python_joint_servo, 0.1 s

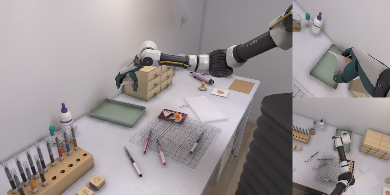R joints 20 46 73 31 -62 20, 494 -607 187, 1 0 -100, 87 -50 1, 74, tips 15 4 124, 21 91 125, 4 96 125, -12 87 121, -27 90 109. Torso joints 419. Camera 582 357 648, -17 -87 -47, -98 19 0
arm.servo_j([0.348, 0.802, 1.269, 0.541, -1.075, 0.346])
arm.gripper.move(0.074)
arm.move_thumb(0.015, 0.004, 0.124)
arm.move_index(0.021, 0.091, 0.125)
arm.move_middle(0.004, 0.096, 0.125)
arm.move_ring(-0.012, 0.087, 0.121)
arm.move_little(-0.027, 0.090, 0.109)
torso.move(0.419)

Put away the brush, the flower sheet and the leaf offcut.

arm.servo_j([0.607, 0.705, 1.019, 0.354, -1.101, 0.344])
arm.gripper.move(0.073)
arm.move_thumb(0.015, 0.006, 0.124)
arm.move_index(0.020, 0.090, 0.126)
arm.move_middle(0.004, 0.096, 0.126)
arm.move_ring(-0.012, 0.088, 0.121)
arm.move_little(-0.027, 0.091, 0.109)
